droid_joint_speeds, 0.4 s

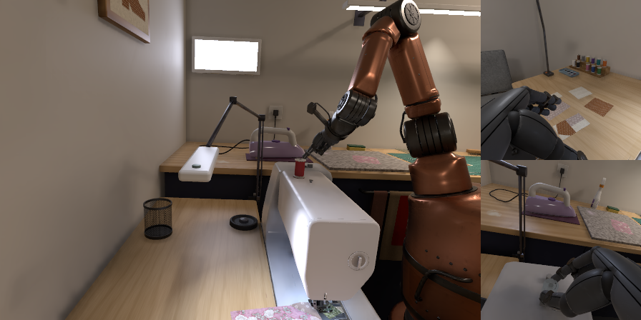R joints -10 6 -28 137 112 -74 22, 240 -430 1009, 22 -54 -82, -93 -37 -1, 8, tips 16 24 105, 16 51 106, 5 38 53, -9 36 47. L joints -3 35 5 132 8 -46 29, 516 54 954, 41 -61 -68, -87 -48 -9, 81, tips 13 10 103, 18 -89 104, 3 -89 105, -11 -90 102. Torso joints 98. Camera 972 -2 1171, -70 -68 -22, -70 71 4

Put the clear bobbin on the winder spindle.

[0.04, 0.12, -0.02, 0.02, -0.04, 0.12, 0.09, 1.00, 0.000, 0.000, 0.000, 0.000, 0.000, 0.000, 0.000, 0.000, 0.000, 0.000, 0.000, 0.000, 0.00, 0.00, 0.00, 0.00, 0.00, 0.00, 0.00, 0.00, 0.000, 0.000, 0.000, 0.000, 0.000, 0.000, 0.000, 0.000, 0.000, 0.000, 0.000, 0.000, 0.000]
